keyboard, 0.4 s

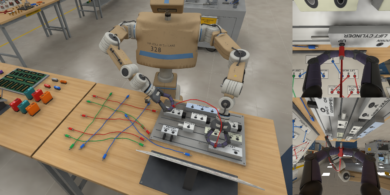R 119 695 668, 77 61 -21, 26 0 96, 7, tips 0 -12 130, 0 11 130. L 314 810 496, -17 88 -44, 95 2 -32, 7, tips 0 14 129, 0 -10 130. Base. Camera 871, -3 68 73, 100 4 0

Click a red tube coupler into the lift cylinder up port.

R> x7 L> d2 r1 w2 k4 j2 x7
